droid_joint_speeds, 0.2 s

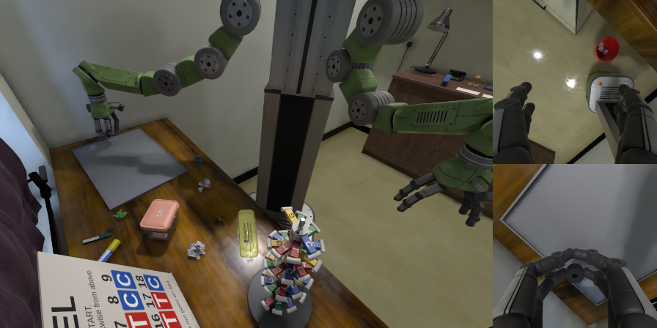R joints 80 35 18 44 140 119 40, 182 -750 52, 0 -1 -100, 94 34 0, 0, tips 19 -7 142, 18 3 140, -18 19 146, -18 -20 146. L joints 35 -36 85 69 105 164 161, 358 388 157, 0 0 -100, 0 -100 0, 126, tips 18 74 147, 18 -74 147, -18 -74 147, -18 74 147. Torso joints 690. Base. Camera 840 27 579, -76 -19 -63, -27 96 3

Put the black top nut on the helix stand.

[-0.20, -0.28, 0.35, 0.19, -0.24, 0.39, -0.51, 1.00, 0.000, -0.059, 0.031, 0.000, 0.081, 0.051, 0.000, 0.079, 0.054, 0.000, -0.077, 0.054, 0.00, 0.00, 0.00, 0.00, 0.00, 0.00, 0.00, 0.00, 0.000, 0.000, 0.000, 0.000, 0.000, 0.000, 0.000, 0.000, 0.000, 0.000, 0.000, 0.000, 0.000, 0.000, 0.000, 0.00]
